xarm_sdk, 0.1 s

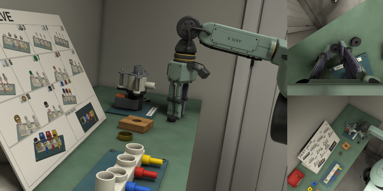R 488 -341 22, 0 0 -100, 48 88 0, 24. Base. Camera 410 593 261, 19 -96 -21, -97 -22 10
arm.set_servo_cartesian([487.6, -341.5, 22.1, -180.0, -0.2, 151.2])
arm.set_gripper_position(171)
base.move(0.0, 0.0, 0.0)

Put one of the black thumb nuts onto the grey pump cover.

arm.set_servo_cartesian([489.6, -341.3, 48.1, -180.0, -0.2, 152.7])
arm.set_gripper_position(138)
base.move(0.0, -0.1, 0.0)
